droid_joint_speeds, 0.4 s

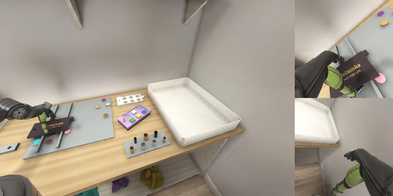R joints 88 82 -60 134 -100 87 -130, 377 -302 243, 0 0 -100, 100 0 0, 96, tips 15 -12 123, 21 106 124, 4 106 125, -13 107 122, -28 104 102. L joints 82 113 -98 97 69 -42 37, 289 673 57, -1 0 -100, -76 -65 0, 96, tips 15 12 123, 20 -101 126, 4 -106 125, -12 -107 122, -28 -104 102. Torso joints 344. Base. Camera 99 35 546, 73 31 -61, 39 -92 0

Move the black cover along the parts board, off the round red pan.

[0.00, 0.00, 0.00, 0.00, 0.00, 0.00, 0.00, 0.00, 0.000, 0.000, 0.000, 0.000, 0.000, 0.000, 0.000, 0.000, 0.000, 0.000, 0.000, 0.000, 0.000, 0.000, 0.000, 0.00, -0.01, 0.00, 0.00, -0.01, 0.00, 0.01, 0.00, 0.000, 0.000, 0.000, 0.000, 0.000, 0.000, 0.000, 0.000, 0.000, 0.000, 0.000, 0.000, 0.000, 0.000, 0.000, 0.000, 0.000, 0.000, 0.000]
